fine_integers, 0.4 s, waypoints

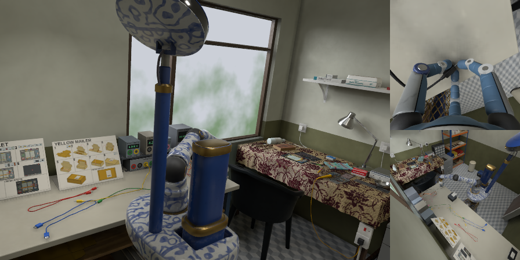R 337 -573 14, 0 -6 -100, -91 -42 3, 14, tips 0 -16 145, 12 7 145, -12 7 145. Base. Camera -876 666 818, 75 -61 -26, -61 -79 9
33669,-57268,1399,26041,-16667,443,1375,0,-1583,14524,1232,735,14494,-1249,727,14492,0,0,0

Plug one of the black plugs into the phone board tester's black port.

33595,-57294,1218,26013,-16643,406,0,0,-1259,14413,812,466,14295,-883,515,14300,-1,-4,-1
